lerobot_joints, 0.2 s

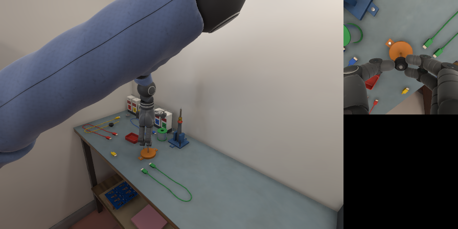R joints 19 125 -38 124 -59 18 -42, 393 -703 860, 0 0 -100, -90 43 0, 20, tips 0 -24 159, 15 19 159, -15 19 159. Torso joints 513. Base. Camera -292 -547 1354, 83 -33 -45, -35 -94 4
{"j1.pos": 18.5, "j2.pos": 124.6, "j3.pos": -37.5, "j4.pos": 124.1, "j5.pos": -59.1, "j6.pos": 18.1, "j7.pos": -42.4, "grip.pos": 13, "thumb_x.pos": 0.0, "thumb_y.pos": -23.7, "thumb_z.pos": 158.7, "index_x.pos": 15.2, "index_y.pos": 18.6, "index_z.pos": 159.5, "middle_x.pos": -15.2, "middle_y.pos": 18.9, "middle_z.pos": 159.4, "t1.pos": 512.9, "forward.pos": 0.0, "left.pos": 0.0, "turn_left.pos": 0.0}

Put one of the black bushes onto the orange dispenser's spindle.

{"j1.pos": 18.0, "j2.pos": 123.1, "j3.pos": -38.6, "j4.pos": 124.2, "j5.pos": -58.3, "j6.pos": 16.0, "j7.pos": -42.2, "grip.pos": 4, "thumb_x.pos": 0.0, "thumb_y.pos": -20.2, "thumb_z.pos": 157.7, "index_x.pos": 15.2, "index_y.pos": 15.4, "index_z.pos": 157.8, "middle_x.pos": -15.2, "middle_y.pos": 17.5, "middle_z.pos": 158.5, "t1.pos": 512.7, "forward.pos": -0.1, "left.pos": 0.0, "turn_left.pos": 0.0}
